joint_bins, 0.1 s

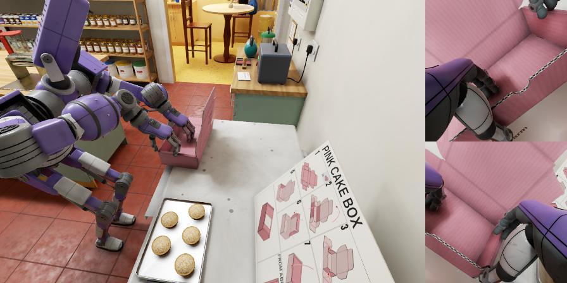R joints 147 43 -105 122 65 -75 83, 527 -99 77, 4 -1 -100, 100 1 4, 62, tips 15 7 125, 21 85 125, 3 83 122, -12 87 122. L joints 88 26 -48 117 34 -100 48, 539 50 16, 4 0 -100, -98 19 -4, 64, tips 15 -7 125, 21 -86 125, 4 -87 125, -12 -86 122. Torso joints 296. Base. Camera 777 -663 593, -10 77 -63, 99 13 0

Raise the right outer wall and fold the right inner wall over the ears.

128 128 128 128 128 128 128 171 128 128 128 128 128 128 128 128 128 128 128 128 128 128 128 128 128 128 128 167 129 128 127 128 128 128 128 128 128 128 128 128 128 128 128 128
